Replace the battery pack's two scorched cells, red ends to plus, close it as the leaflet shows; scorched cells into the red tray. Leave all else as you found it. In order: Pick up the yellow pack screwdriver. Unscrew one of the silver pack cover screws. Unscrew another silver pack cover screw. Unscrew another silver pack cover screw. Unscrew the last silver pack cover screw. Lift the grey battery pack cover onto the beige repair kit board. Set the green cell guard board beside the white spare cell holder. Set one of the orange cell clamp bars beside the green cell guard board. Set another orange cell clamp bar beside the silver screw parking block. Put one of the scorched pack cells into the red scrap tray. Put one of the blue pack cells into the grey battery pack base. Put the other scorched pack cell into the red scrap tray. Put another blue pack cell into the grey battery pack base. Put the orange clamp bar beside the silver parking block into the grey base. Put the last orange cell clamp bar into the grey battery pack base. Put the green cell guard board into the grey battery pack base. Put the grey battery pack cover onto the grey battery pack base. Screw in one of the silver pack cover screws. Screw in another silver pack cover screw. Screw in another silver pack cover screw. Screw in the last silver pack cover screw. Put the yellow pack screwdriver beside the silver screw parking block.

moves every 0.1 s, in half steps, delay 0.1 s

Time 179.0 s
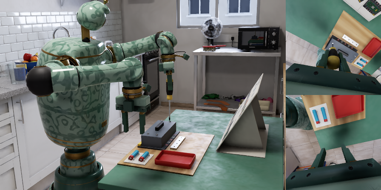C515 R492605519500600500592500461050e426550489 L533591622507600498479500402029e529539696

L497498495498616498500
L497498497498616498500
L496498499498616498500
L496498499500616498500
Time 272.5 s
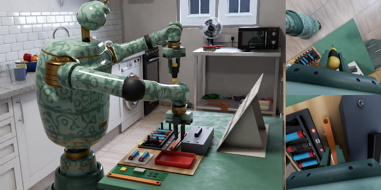C515 R540643592501600500592499460017e492570540 L542581673499600507593498537029e512544733

hold
hold
hold
R498488500
R498474500500502500494
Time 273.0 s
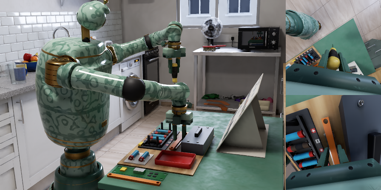C515 R540643592501600500592499460028e492570540 L542581674499600507593498537029e512544734

R500460500500520500500
R500448502500540500500
R495440503500558502500
R490438508502572502500
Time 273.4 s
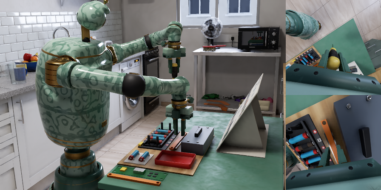C515 R540635592501600500584499446022e492566539 L542581674499600507593498537029e512544734

R475456521502578500500
R460480534500580500500
R452498543500580502500
R449508544500580502500e501534513
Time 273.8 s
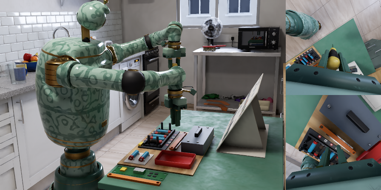C515 R535626596501600500541500409022e492563538 L542581673499600507593498537029e512544734

R449512544500580502500e501542516
R452516543500576502500
R465526531500560500500
R480534518500542500500
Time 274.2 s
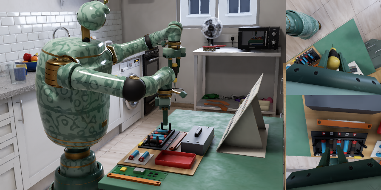C515 R524628606500600500483500402022e492571541 L542581673499600507593498537029e512544733

R490524508500522502500
hold
hold
hold
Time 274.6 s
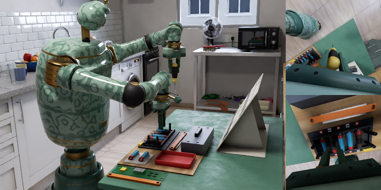C515 R521633609499600500463500407022e491576543 L542581674499600507593498537029e512544733

R498514500500500498500
R498530502
R500532502
R500528502
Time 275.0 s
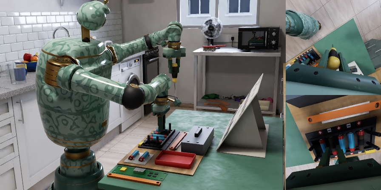C515 R521637609500600500463500407022e491578543 L542581673499600507593498537029e512544734

R498524500
R498522500
R500514500
hold
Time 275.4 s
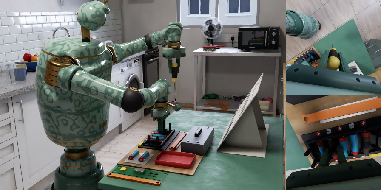C515 R521643609500600500464500407022e490581543 L542581674499600507593498537029e512544734

hold
R498498500500500500478
hold
hold
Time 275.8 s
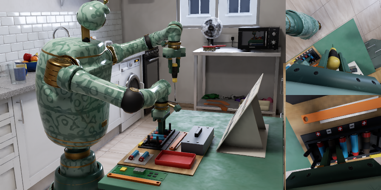C515 R521643609500600500464500407017e490582544 L542581674499600507593498537029e512544734

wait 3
R500482500
R500462500500498500500
R498442498500486500500
R501430488500472500500
